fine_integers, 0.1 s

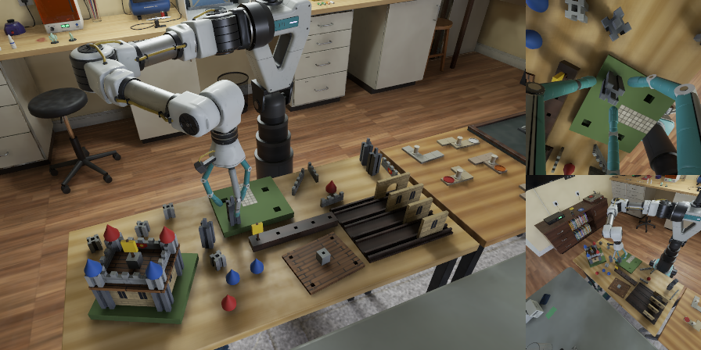R 425 -394 84, -3 0 -100, -98 18 3, 53, tips 0 -36 199, 27 16 199, -27 16 199. Base. Camera 1082 -665 720, -69 38 -61, 51 86 -4
42480,-39434,8418,19960,-24033,-312,5311,0,-3579,19906,2739,1557,19927,-2728,1589,19894,0,0,0

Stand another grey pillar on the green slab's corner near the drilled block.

42495,-39476,9224,19959,-24031,-313,5205,0,-3311,19900,2760,1582,19921,-2725,1572,19889,0,-1,1
